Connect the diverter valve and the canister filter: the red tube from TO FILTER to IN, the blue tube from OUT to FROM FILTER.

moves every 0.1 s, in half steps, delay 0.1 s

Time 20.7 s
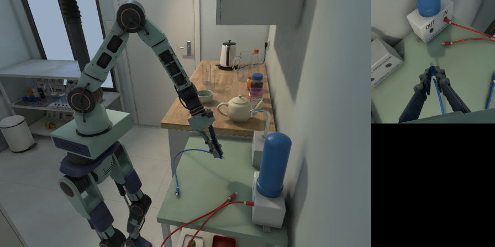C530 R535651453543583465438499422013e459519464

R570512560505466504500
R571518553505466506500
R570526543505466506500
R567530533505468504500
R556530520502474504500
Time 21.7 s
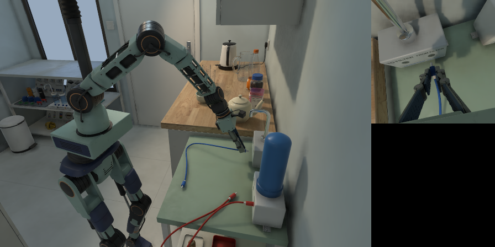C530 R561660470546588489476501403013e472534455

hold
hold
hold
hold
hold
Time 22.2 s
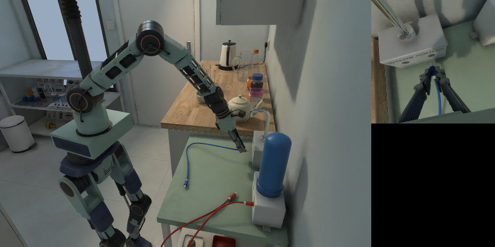C530 R561660470546588489476500403013e472534455

hold
hold
hold
hold
hold
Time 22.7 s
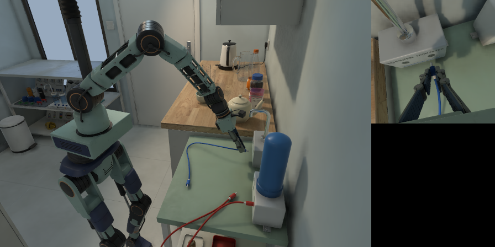C530 R561660470546588489476500403013e472534455

hold
hold
hold
hold
hold
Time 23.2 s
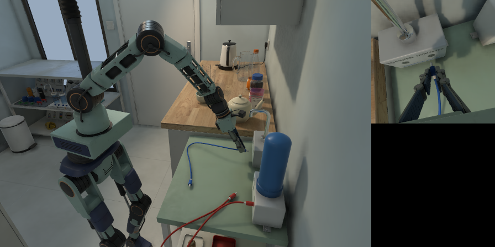C530 R561660470546588489476500403013e472534455

hold
hold
hold
hold
hold
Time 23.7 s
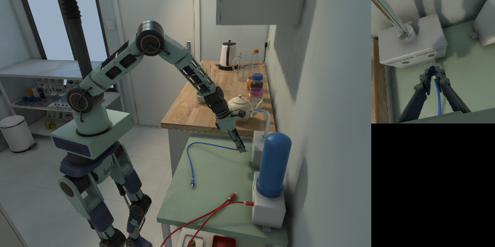C530 R561660470546588489476500403013e472534455

hold
hold
hold
hold
hold
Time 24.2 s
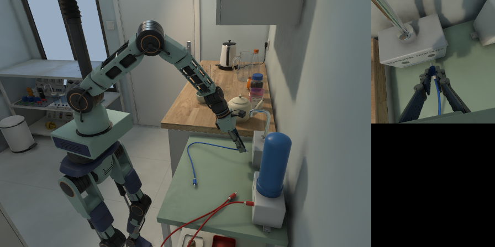C530 R561660470546588489476500403013e472534455

hold
hold
hold
hold
hold
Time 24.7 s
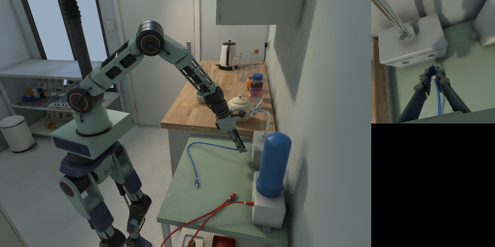C530 R561660470546588489476500403013e472534455

hold
hold
hold
hold
hold
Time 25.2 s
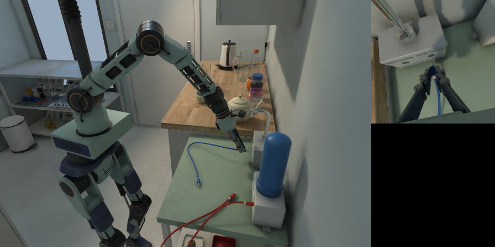C530 R561660470546588489476500403013e472534455

hold
hold
hold
hold
R506500495
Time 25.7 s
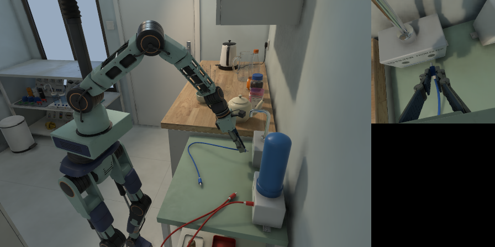C530 R561660470546588489476500403013e472534455

R512498489499498503500
R514498488
R515500490
R513500495
R513500495
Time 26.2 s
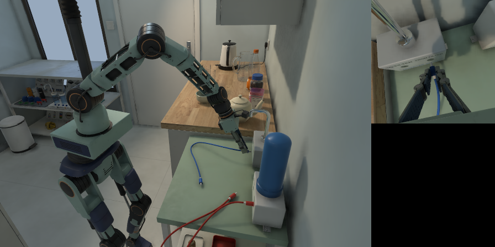C530 R564660468545589489477500403013e474537452

R514500497
R512500498
R514498497
R516498496
R521498496
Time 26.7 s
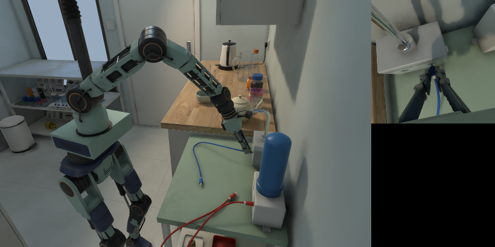C530 R567660467544589489477500403013e475539450

R521498496
R524498494
R524496494
R520496494500500496500
hold
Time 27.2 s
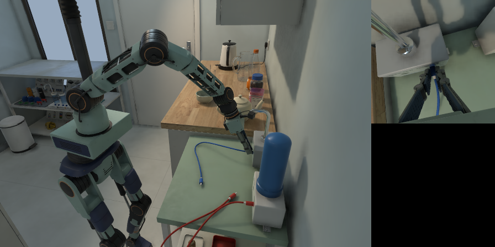C530 R569660467543590489477499403013e476541449

R512496496
R506496499
R500498500
R494498501
hold
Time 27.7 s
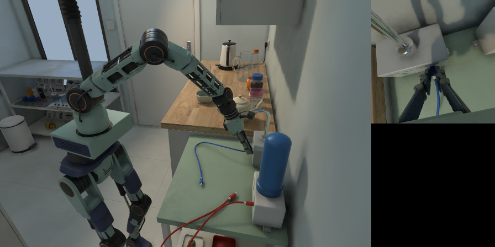C530 R569660467545589489476500403013e475539450

hold
R498500501500500500516
R500500500
hold
hold
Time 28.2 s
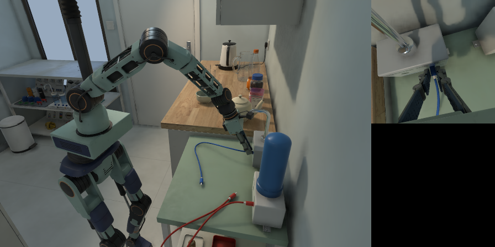C530 R569660467546588489477500403028e475539451

hold
hold
hold
hold
hold
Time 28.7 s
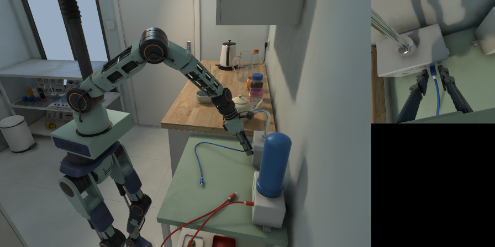C530 R569660467546588489477500403030e475539450

R494480501497498499500
R483458498495494496500
R469448471492482493500
R458458441489474492500e449440484
R456474419492470493500e449448477
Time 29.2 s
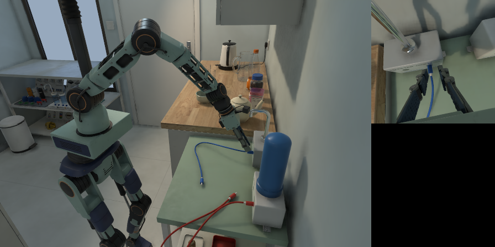C530 R561650459552585491491495401030e467529449

R455486410495468494500
R457494405497470495500
R454496404498470496500e459484435
R453496410501470497500e459492427
R454498407502470499500e466496443
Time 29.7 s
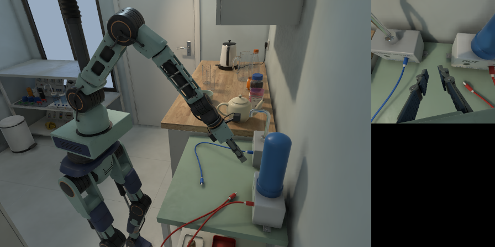C530 R551648436556583503517493402030e455522436

R460504410503470501500e481504460
R457514414505468504500e495514464
R461526417504468507500e506526461
R464536422504468507500e516538458
R471538441504466507500e523546461
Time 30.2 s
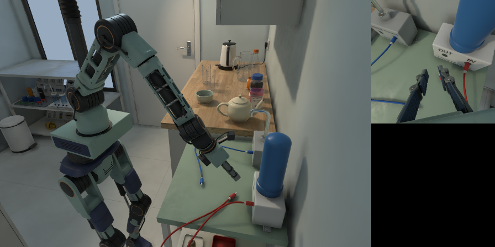C530 R540653413550584522545497411030e454527424

R479530459504468507500e523544470
R490516481501480506500e514526484
R497506495e504508495
hold
hold
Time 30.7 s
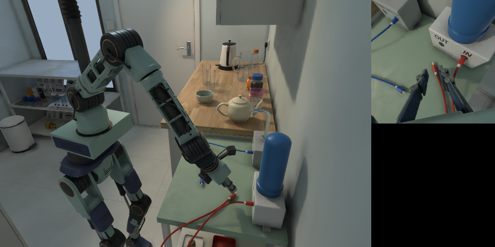C530 R537657407542585531559500419030e457533420

hold
hold
R506516503502498499500
R512534505
R514548506503498496500
R514548506503496496500
